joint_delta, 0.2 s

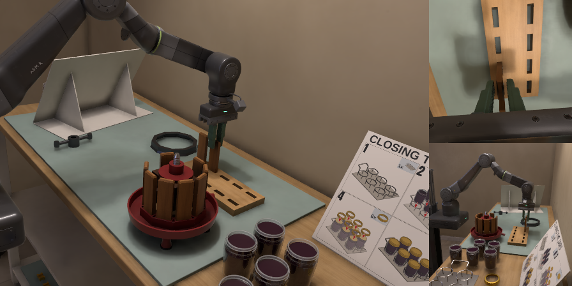R joints 7 58 52 0 71 83, 707 -150 122, 0 0 -100, -100 0 0, 20. Torso joints 520. Base. Camera -44 -929 600, 63 66 -40, 75 -66 10

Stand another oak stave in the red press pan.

R500500500500500500480 B500500500
